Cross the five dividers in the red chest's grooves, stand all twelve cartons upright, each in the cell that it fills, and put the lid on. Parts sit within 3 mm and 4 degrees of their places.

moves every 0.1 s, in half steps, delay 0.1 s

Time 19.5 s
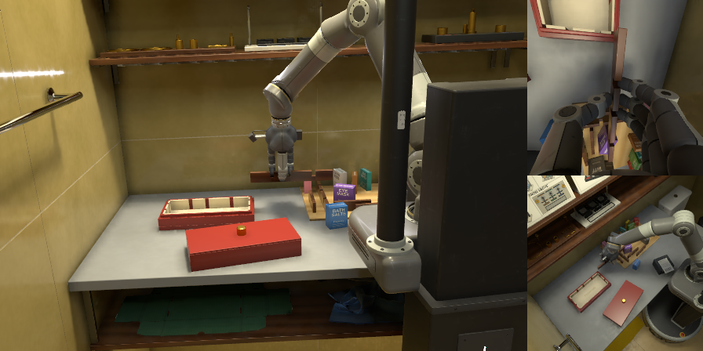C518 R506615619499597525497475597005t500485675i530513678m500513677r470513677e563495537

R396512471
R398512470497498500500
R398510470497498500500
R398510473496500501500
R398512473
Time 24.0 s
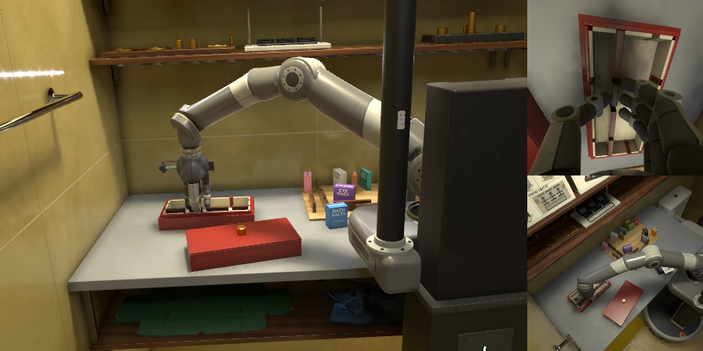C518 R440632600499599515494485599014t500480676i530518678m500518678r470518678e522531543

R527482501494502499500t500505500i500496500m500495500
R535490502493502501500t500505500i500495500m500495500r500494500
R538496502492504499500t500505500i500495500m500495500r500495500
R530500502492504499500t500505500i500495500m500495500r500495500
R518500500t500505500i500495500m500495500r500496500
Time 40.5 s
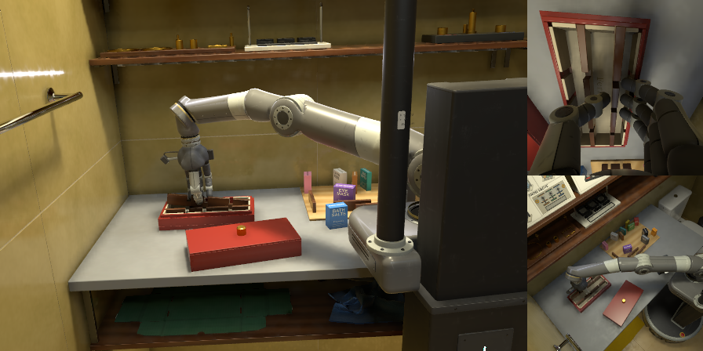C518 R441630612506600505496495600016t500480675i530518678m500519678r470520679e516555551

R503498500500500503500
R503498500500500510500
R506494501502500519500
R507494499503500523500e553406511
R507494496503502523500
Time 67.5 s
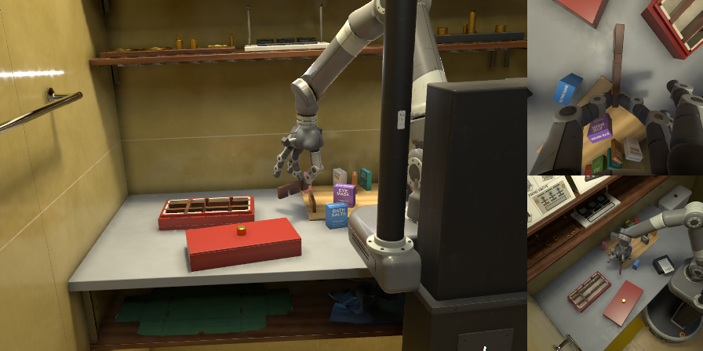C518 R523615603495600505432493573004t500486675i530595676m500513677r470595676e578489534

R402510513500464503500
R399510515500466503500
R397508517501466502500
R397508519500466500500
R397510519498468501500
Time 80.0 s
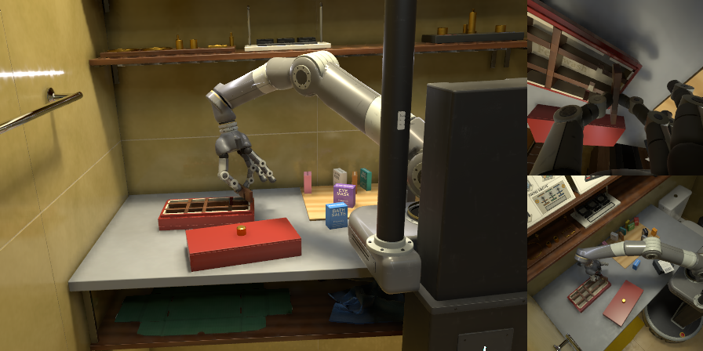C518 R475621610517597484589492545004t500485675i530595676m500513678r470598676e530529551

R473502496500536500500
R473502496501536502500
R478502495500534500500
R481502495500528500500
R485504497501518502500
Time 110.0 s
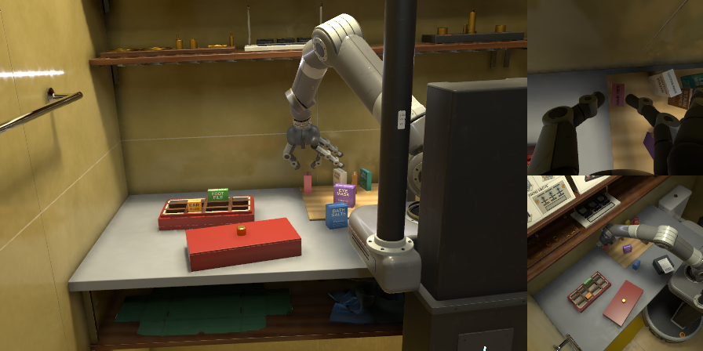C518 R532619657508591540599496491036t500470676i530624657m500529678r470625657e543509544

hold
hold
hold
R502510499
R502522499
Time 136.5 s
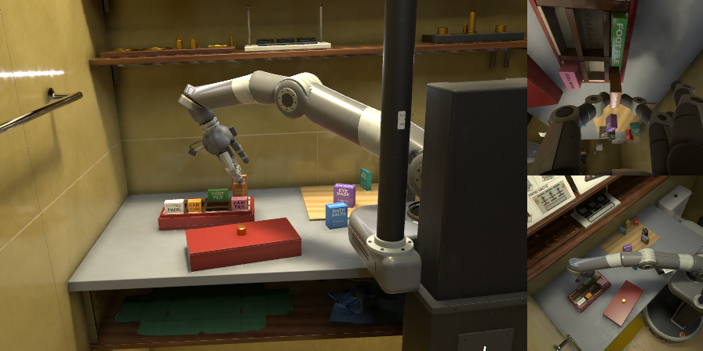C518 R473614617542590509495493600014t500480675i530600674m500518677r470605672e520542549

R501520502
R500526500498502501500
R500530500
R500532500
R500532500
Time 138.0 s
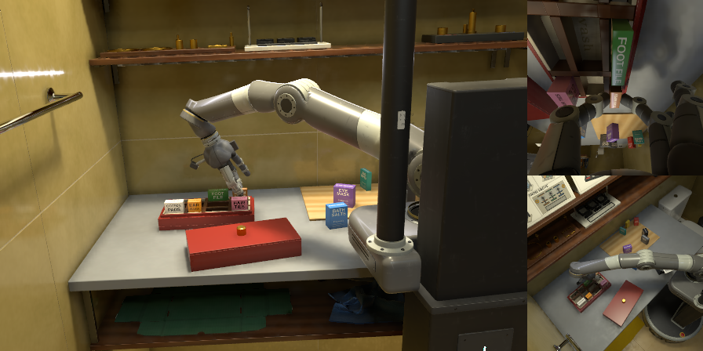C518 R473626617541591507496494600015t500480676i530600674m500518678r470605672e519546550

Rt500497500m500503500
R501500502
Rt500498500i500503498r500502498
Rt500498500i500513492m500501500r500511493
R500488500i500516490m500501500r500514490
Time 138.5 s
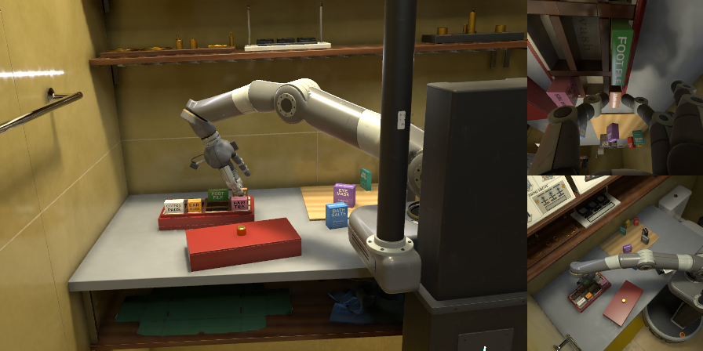C518 R473626617541591507496494600021t500477676i530602673m500521678r470605671e519546550

R500468500i500516489m500501500r500514490
R516456497501504502500t500499500i500513490m500502500r500506495
R546462496502510506500t500499500r500509492
R570470494500514510500i500506495r500505496
R585482490500518513500r500505496
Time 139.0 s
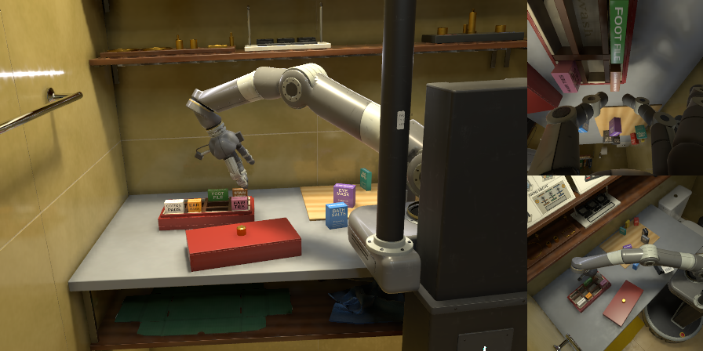C518 R479618617539592507501492600024t500475676i530622659m500523678r470619662e523536549

R594492485500522513500r500505496
R604498485500526516500e587410493
R611500484501528517500
R615500486504530517500
R612500486505530519500
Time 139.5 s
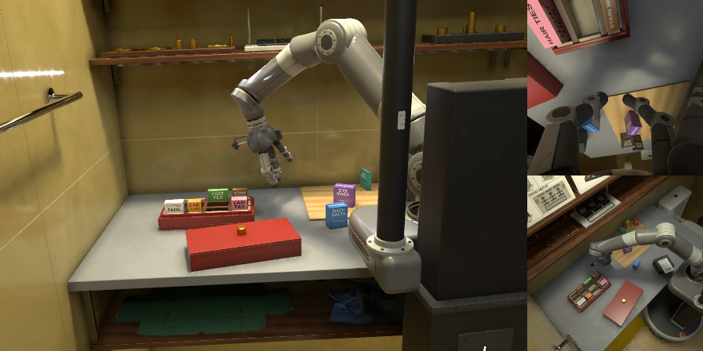C518 R506617613526597501525493597025t500475676i530625657m500523678r470624657e545510546

R609502491505532519500
R604502498507532518500
R596502504508532516500
R590502509508532516500
R585502521511532517500
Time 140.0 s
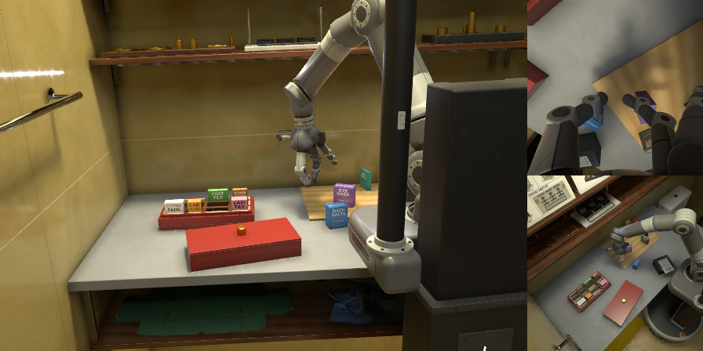C518 R534617612509600503554493584025t500475676i530625657m500523678r470625657e565495538

R581502532513532515500
R576502539513532515500
R573502549514532514500
R572502560516532513500
R571502568516530513500
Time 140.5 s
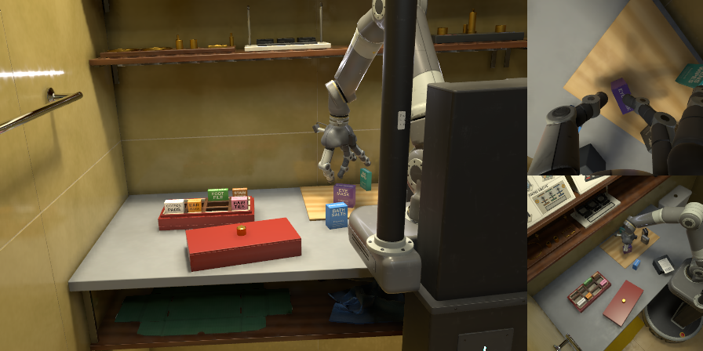C518 R555618622497599515578493562025t500475676i530625657m500523678r470625657e576491535

R570504577516530510500
R571502584518530509500
R568502584518530509500
R570502585518528509500
R563504577515524506500
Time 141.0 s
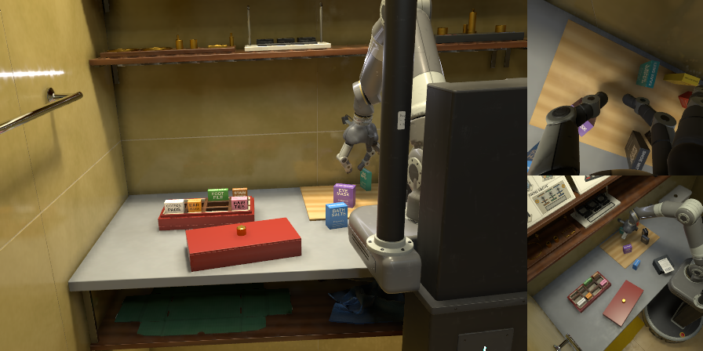C518 R575619644494595530593494537025t500475676i530625657m500523678r470625657e582494543

R556502568514522504500
R540500550513516503500
R527500533508510501500
R514502517
R502500506503502500500
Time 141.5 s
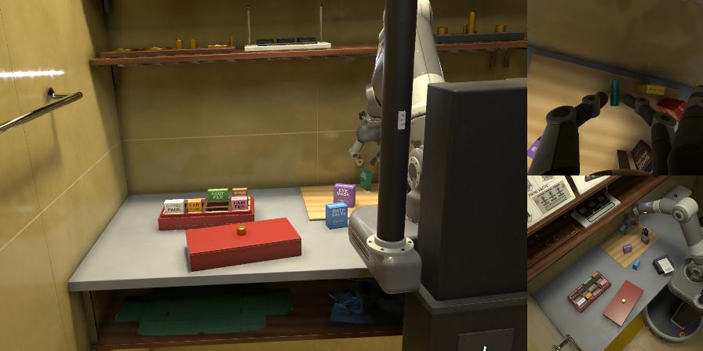C518 R587619659496592540598495521025t500475676i530625657m500523678r470625657e586498550

hold
hold
hold
hold
hold
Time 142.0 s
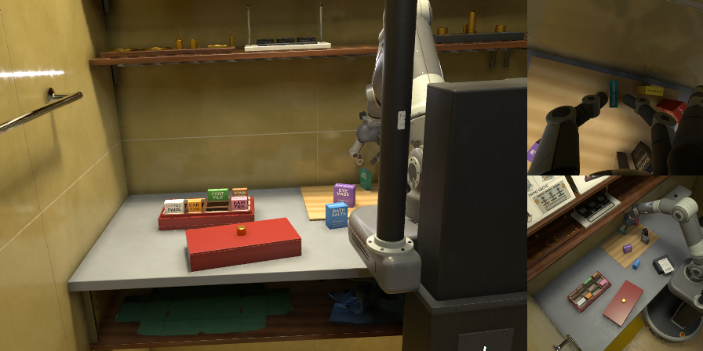C518 R587619659496591541598495521025t500475676i530625657m500523678r470625657e586498551

R500502500
hold
hold
hold
R499510498500498500500
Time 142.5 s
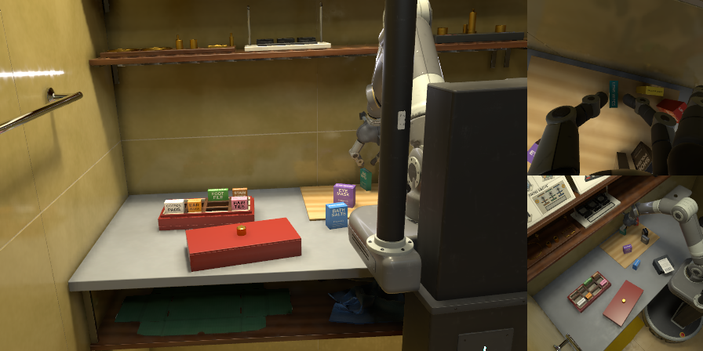C518 R587619659496591541598495521025t500475676i530625657m500523678r470625657e586499551

R497522500
R500530500
R500532500t500504500m500496500
R502526499t500505500m500495500
R500518500
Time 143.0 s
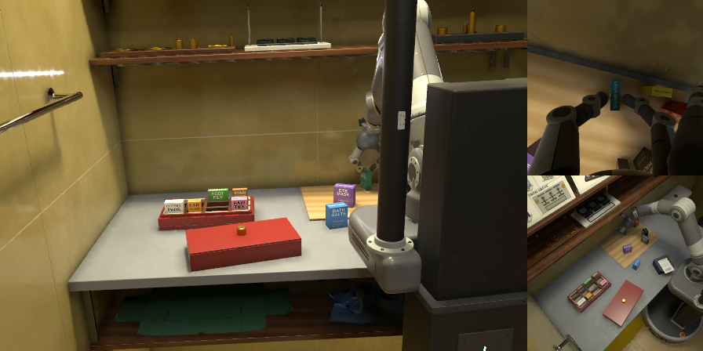C518 R587626659496591541597495522022t500476676i530625657m500522678r470625657e586501554

Rt500505500m500495500
Rt500505500m500495500
Rt500501500m500498499
Rt500503498i500498502m500493497r500497503
R500502500t500503498i500493506m500492496r500493506
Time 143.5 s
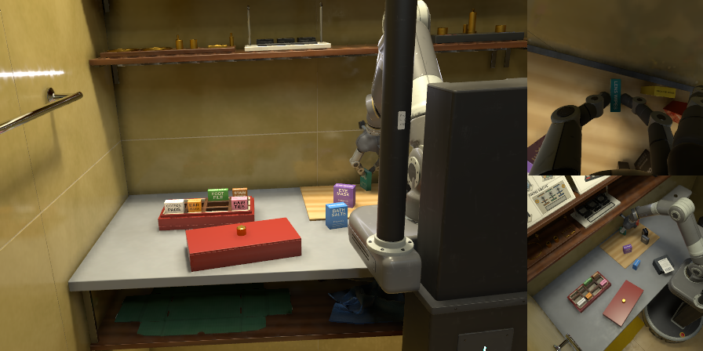C518 R587628659496591541597495522015t500480676i530625657m500519679r470625657e586501555

Rt500505498i500491508m500491497r500493506
R502498499i500491507m500492498r500492506
R502492496504500499500i500493505m500493498r500492506
R501484492510500500500i500496503r500492506
R499482486518500500500r500492505
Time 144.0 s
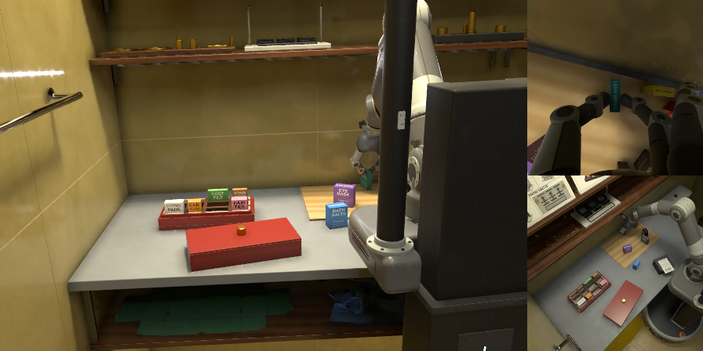C518 R587627659496590543597494522014t500480675i530610669m500517678r470614666e586501554

R498482481524500501500
R478478476523494499500i500502499r500496503
R453472474517488499500r500494503
R426474473509482498500
R408480472503478497500r500499500
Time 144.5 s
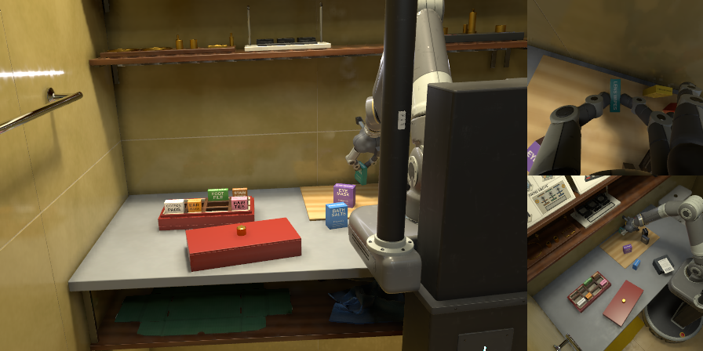C518 R580620653493581558596489526014t500480675i530611669m500517678r470604672e590494545

R398482473499476496500r500497501
R396484471499476496500
R398482473501476494500
R399484471499474496500
R398484473499474496500
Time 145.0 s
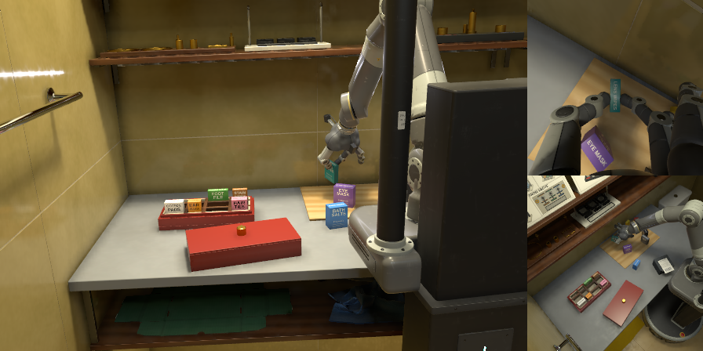C518 R552615646484581556587484547014t500480675i530611668m500517678r470600673e581491538

R398484473499476496500
R396484471500476497500
R398482473502476496500
R400482473501476494500
R396484471499474496500
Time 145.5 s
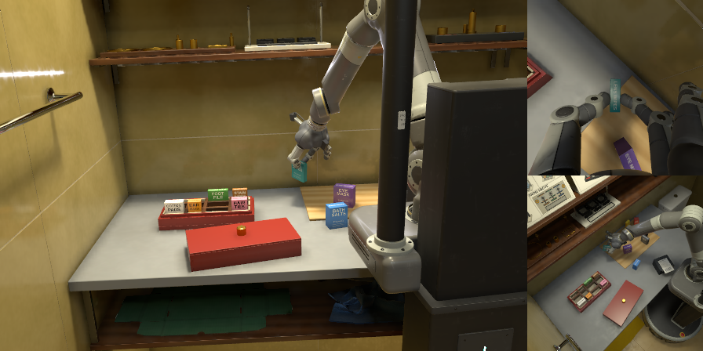C518 R523611638475582551573481566014t500480675i530611668m500517678r470600673e572491533

R398484473499474496500
R400484473499476496500
R396484471500476497500e474508503
R396484471500476497500e475510505
R399482474501476494500e472514507
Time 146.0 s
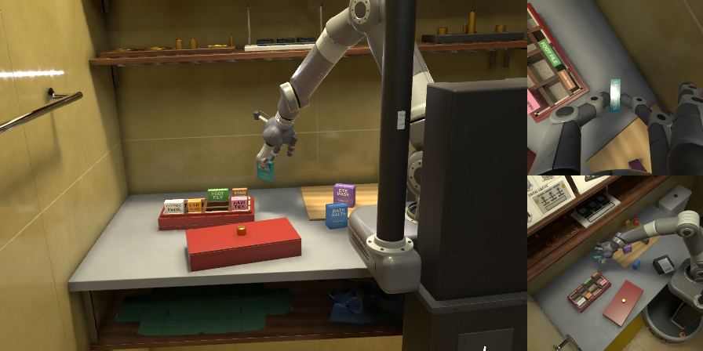C518 R495607630468584544555478581014t500480675i530611668m500517678r470600673e563492532

R398484473501474494500e471516508
R399482474500476497500
R398484473497476497500
R397490475495476497500
R396496477492474496500
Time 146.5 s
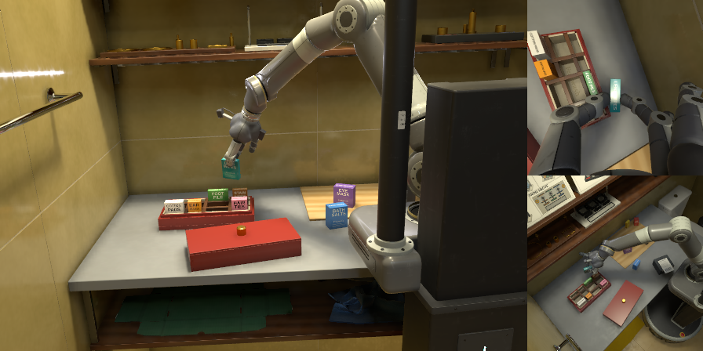C518 R466602623463586535533477592014t500480675i530611668m500517678r470600673e554497535

R395500482490474498500
R395502482487474497500
R399514484485476497500
R405528487484478500500
R418540492486480501500
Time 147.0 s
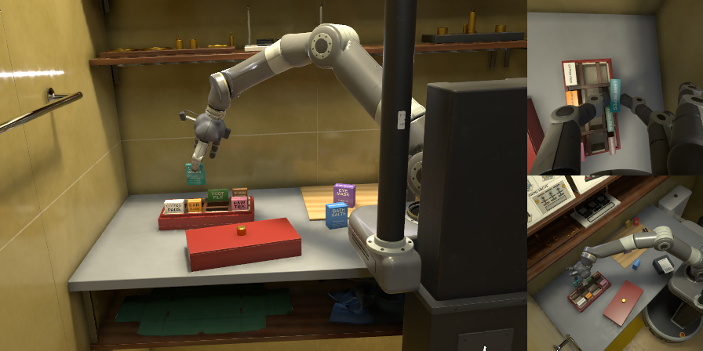C518 R438604618460590515510488599014t500480675i530611668m500517678r470600673e541513546

R435542493488484502500
R461536496493490501500
R480526498
R494514499
R500504500500500503500
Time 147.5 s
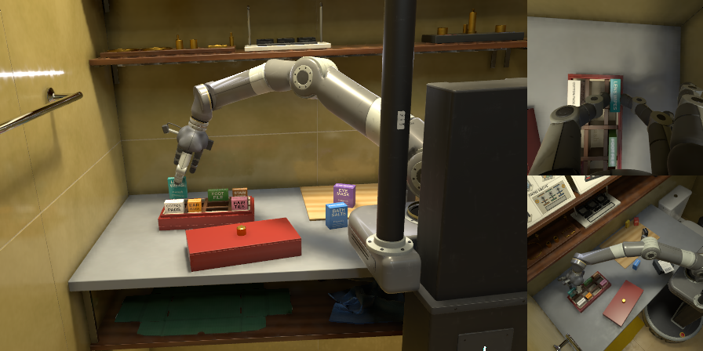C518 R425614616460591504499495600014t500480675i530611668m500517678r470600674e530532554

R500500500
R501498502500500500500
hold
hold
hold
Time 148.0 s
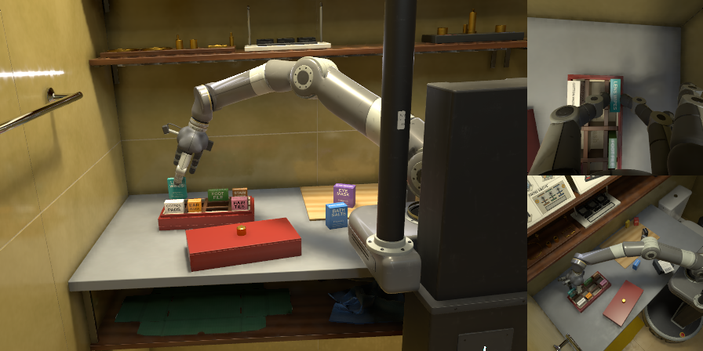C518 R425614616459591504499496600014t500480675i530611668m500517678r470600674e530532554

R500500500
R502504499
R503514497498502501500
R502522499500502503500
R500528500
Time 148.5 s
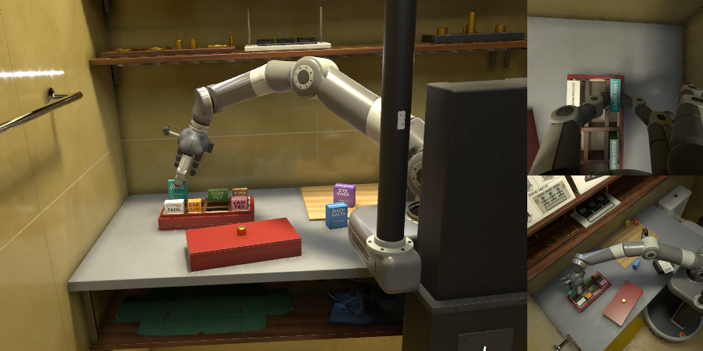C518 R425616616458591504500496600014t500480675i530611668m500517678r470600674e530532554

R500530500
R500532500
R500526500
R502520499
R502512499
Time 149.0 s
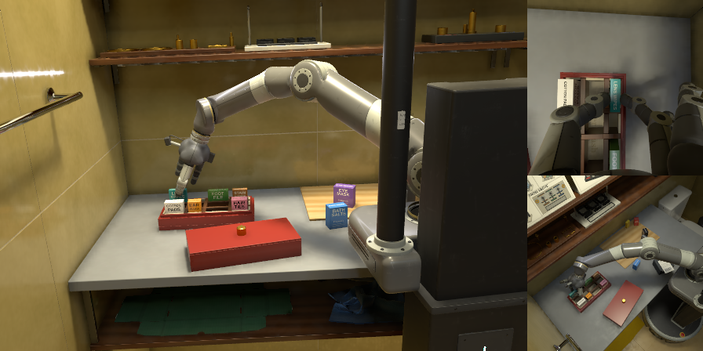C518 R425624616458591504500496600014t500480675i530611668m500517678r470600674e530534555

hold
hold
hold
hold
R500500500t500504499i500499500m500494498
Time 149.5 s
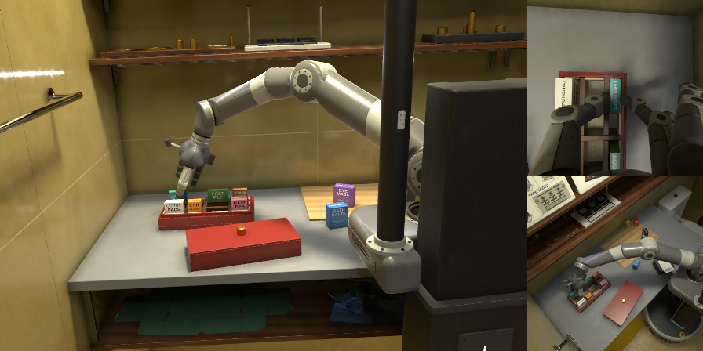C518 R425625616458591504500496600014t500480675i530611668m500517678r470600674e530535556

R500502500t500501500i500499500m500498500
Rt500499500i500501500m500501500
Rt500498500m500502500
Rt500496500i500501500m500503500
Rm500503500
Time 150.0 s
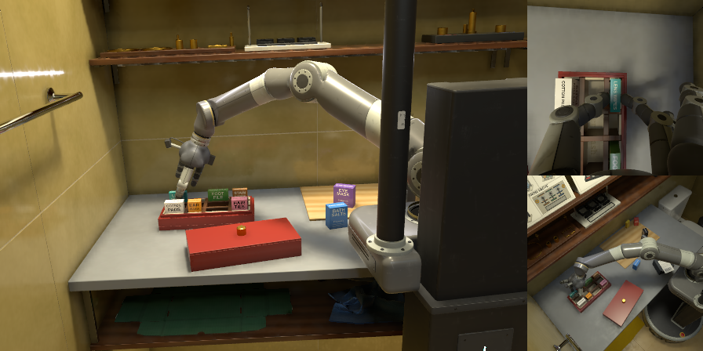C518 R425626616458591504500496600017t500479676i530611668m500519678r470600674e530535556

Ri500501499r500503498
R500496500i500507495m500502500r500513492
R500478500t500499500i500510492r500519488
R504460499t500496500m500504500r500517489
R533450496500494497500t500488500i500509493m500512500r500513491
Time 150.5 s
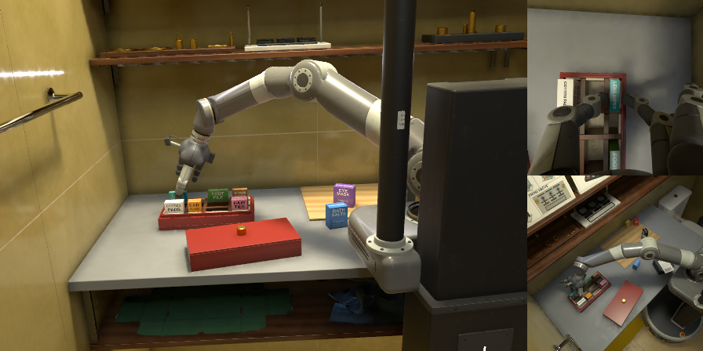C518 R425623616458591504500496600023t500476676i530616664m500522678r470614665e530534555

R567450494499488493500t500487500i500505496m500512500r500507494
R593464491500484490500t500490500i500505496r500504496
R606482488501482489500i500503497
R610494486500482487500r500505496
R610498486500482487500r500505496
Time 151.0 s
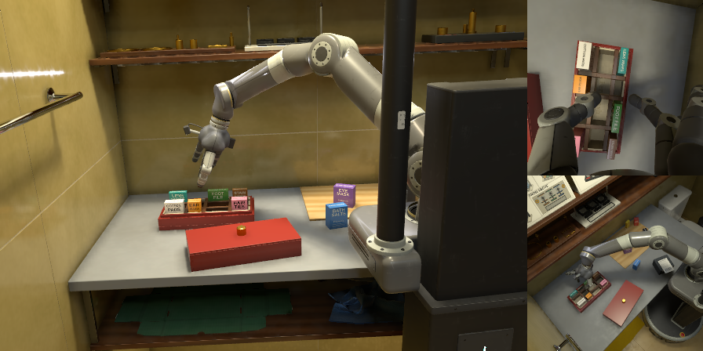C518 R447614613464593500487495599048t500463676i530623658m500534678r470619662e542519553

R611502484501480486500i500501499
R613502483501478486500r500503497
R611502481503478485500
R610502483503478485500
R609502481503478485500
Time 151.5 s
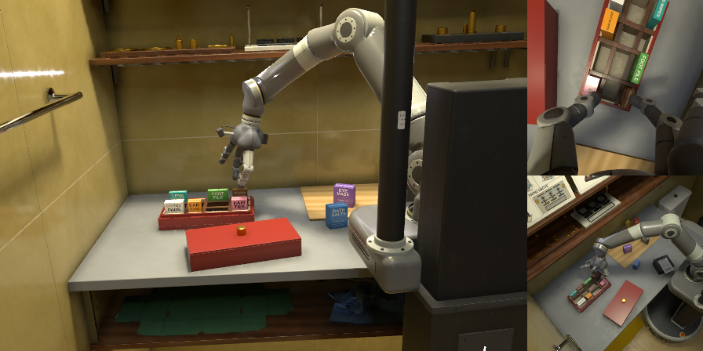C518 R477614608476597497468495595049t500463676i530624657m500535678r470624657e557505549

R610504480505478483500
R610504480506476485500
R609502481506474485500
R611504484507474484500
R611504487509472482500
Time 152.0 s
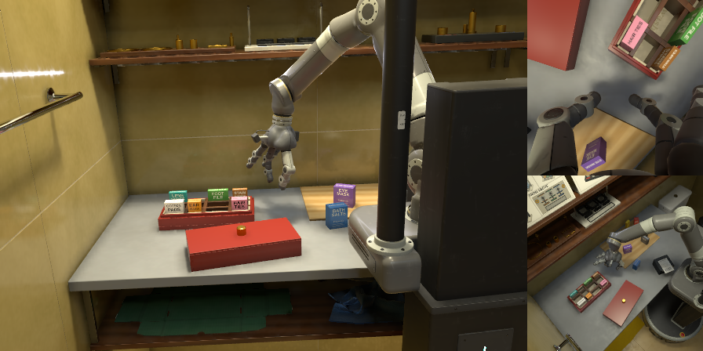C518 R507615603489599499447495585049t500463676i530624657m500535678r470625657e568495541

R609504491512470483500
R606504497512468483500
R600504506515468483500
R594504514516468485500
R587504524514470486500
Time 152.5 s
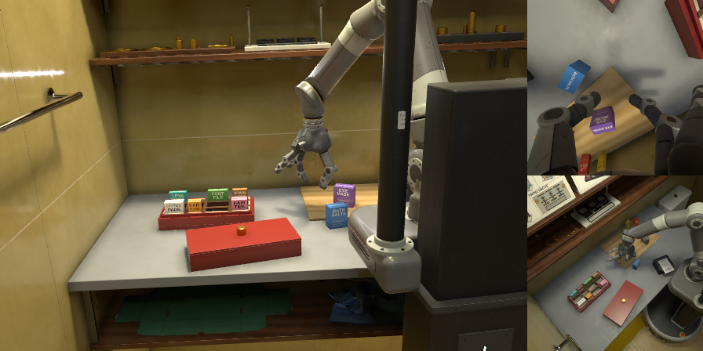C518 R536616602502599510424495565049t500463676i530624657m500535678r470625657e577488530

R582506534515470487500
R580506548518468488500
R578504555518468488500
R579504565518470490500
R578504573518470493500
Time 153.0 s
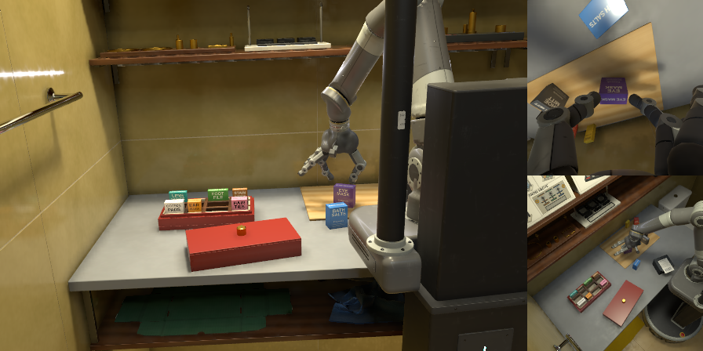C518 R558617614507596527408496539049t500463676i530624657m500535678r470625657e583486527

R576504580519472495500
R574504581519474495500
R574504584517474496500
R574504584516476497500
R574502584517478499500
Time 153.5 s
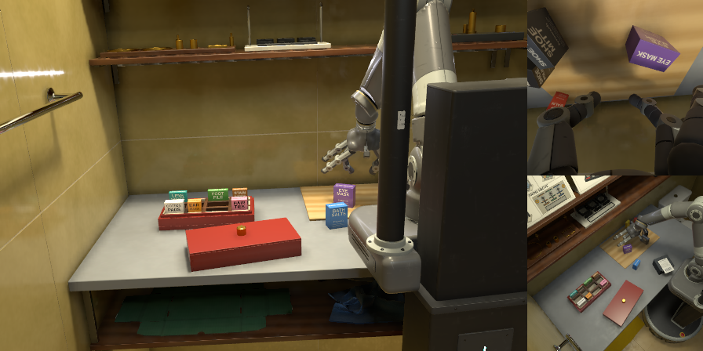C518 R579619636502590543401497513049t500463676i530624657m500535678r470625657e590489534

R574502584516478500500
R574502584514478501500
R574504581514480501500e583536538
R568504571514482501500
R558502561513484503500
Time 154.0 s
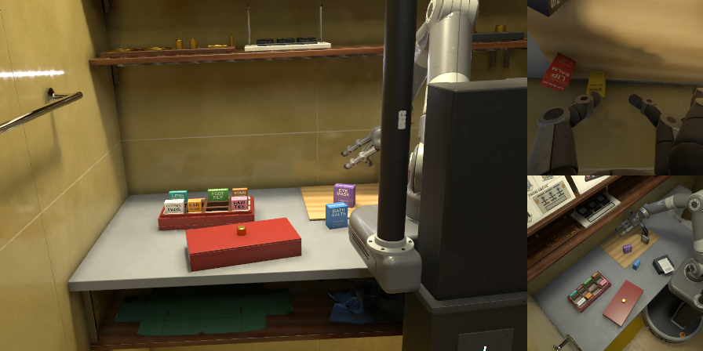C518 R599620659493584553400497492049t500463676i530624657m500535678r470625657e610497545

R545500546510490502500
R530500530507494502500
R509498514
R504498505
hold
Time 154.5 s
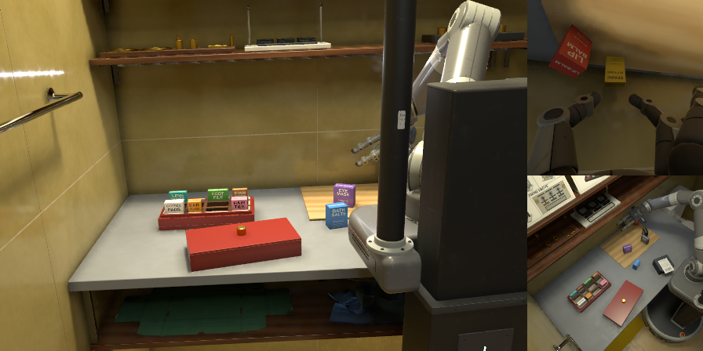C518 R608619668488581558401497484049t500463676i530624657m500535678r470625657e626504549

hold
R499512498
R499524498
R499532498
R500534500t500505500m500495500
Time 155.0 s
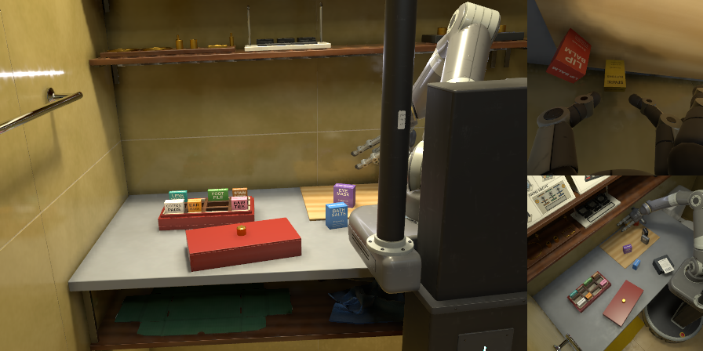C518 R608623668488581558401497484049t500463676i530624657m500535678r470625657e626505550

R500526500m500494500
R500518500t500505500
R500510500t500505500m500494500
Rt500505500m500494500
Rt500501499m500498499
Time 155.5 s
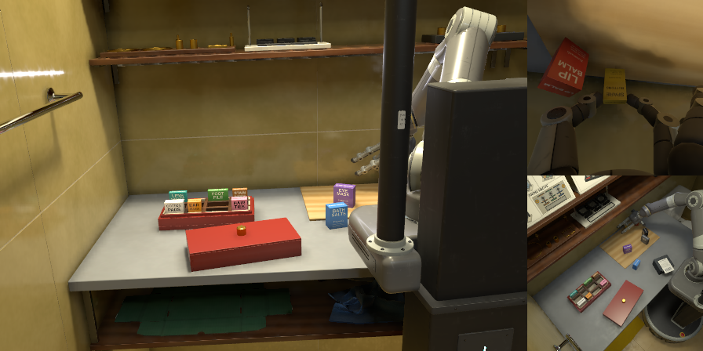C518 R608629668488581558401497484038t500468676i530624657m500529679r470625657e626508553

Rt500503499i500497502m500494498r500497503
Rt500505498i500493506m500492497r500493506
Ri500492506
R500496500i500492506m500492498r500492506
R499482498i500492506r500492506
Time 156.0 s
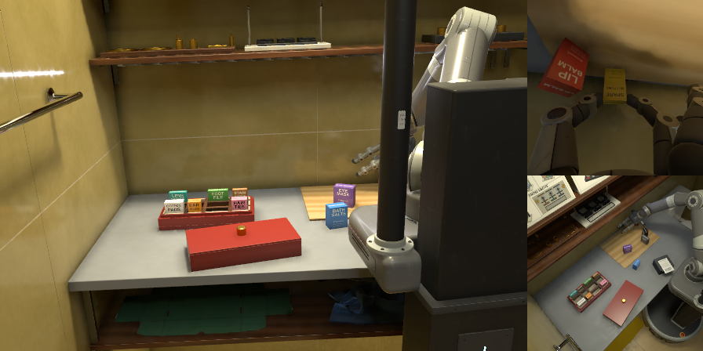C518 R608629668488581558401497484036t500469676i530617663m500528678r470619662e625508553

R492470499i500492505r500492506
R461472493i500492505r500492505
R429482488500502500500i500492505r500492505
R411492482499504498500i500494504r500493504
R405498479499504498500i500494504r500493504
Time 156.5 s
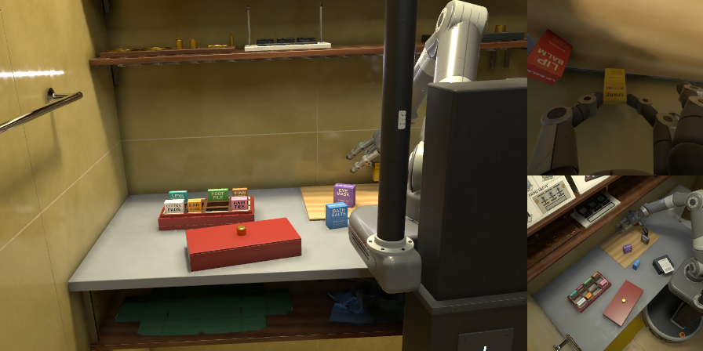C518 R597623666488581558401497485036t500469676i530606670m500527678r470607670e619503551

R409502477500504500500
R414502474
R418502472500502500500
R421502469
R421500466500502500500
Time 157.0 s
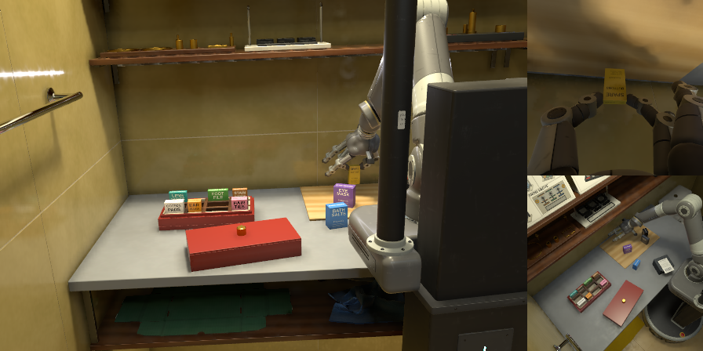C518 R573623659490581558401496488036t500469676i530601673m500527678r470601673e595498550

R426502463499504498500
R430500462
R433502459500502500500
R437502458
R438502455500502500500
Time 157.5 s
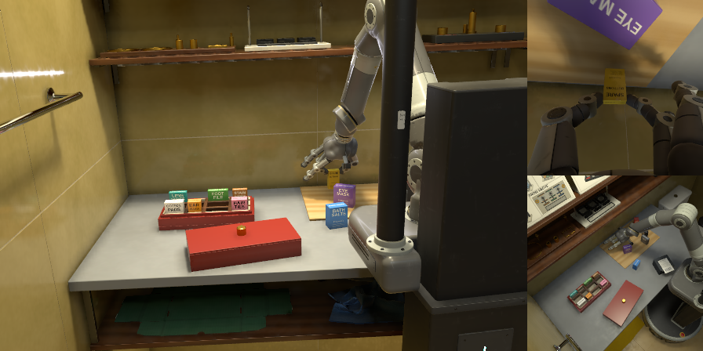C518 R554624649491581558401496490036t500469676i530601673m500527678r470601673e574495543

R438502452
R440502451500502497500
R443502449
R440502446500502500500
R443502443500504500500
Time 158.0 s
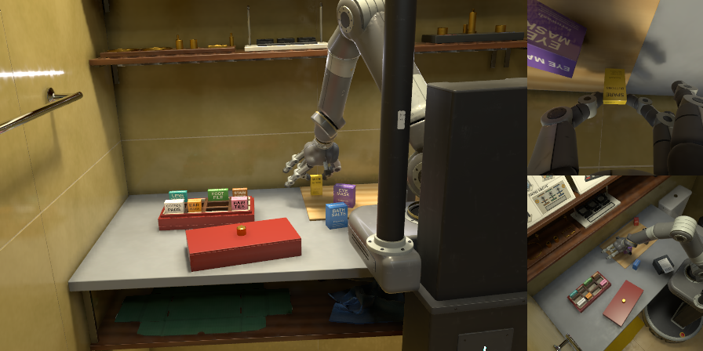C518 R537624636493581559400497492036t500469676i530601673m500527678r470601673e556495531

R445502439
R444504437500502500500
R447504438
R452504441
R466510458502502499500
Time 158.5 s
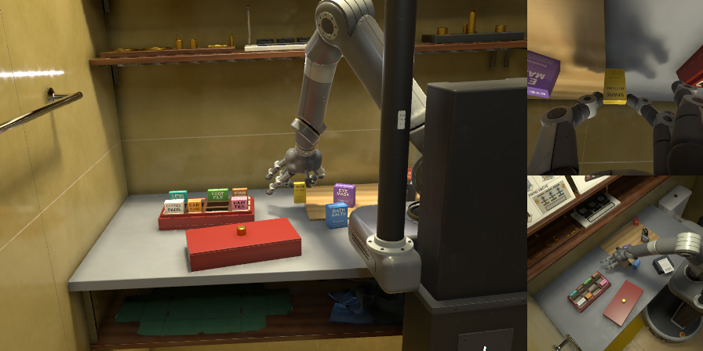C518 R522625619493581559400496494036t500469676i530601673m500527678r470601673e542496515

R482514478
R492510491
hold
R500500500
hold
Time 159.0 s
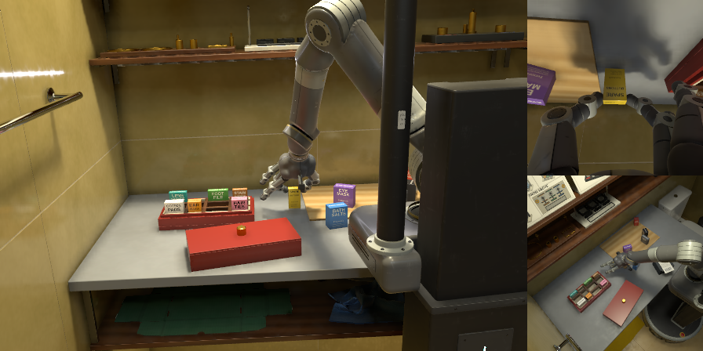C518 R518627615494580560400497495036t500469676i530601673m500527678r470601673e537498508

R501504502
R501510502497500500500
R501516502496498501500
R500516503
R500512500
